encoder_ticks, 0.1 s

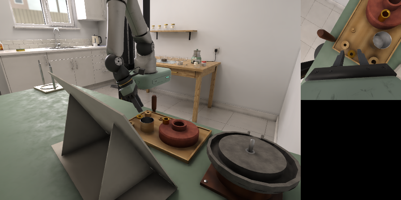R joints 75 38 8 120 35 37 -134, 278 -339 66, 35 29 -89, 58 -81 -4, 41. Torso joints 532. Base. Camera 737 -872 374, -56 75 -36, 80 60 0
2906,2475,2144,3413,2451,2469,518,41,532,0,0,2048

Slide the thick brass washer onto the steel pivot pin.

2859,2504,2111,3399,2421,2451,572,41,532,0,0,2048
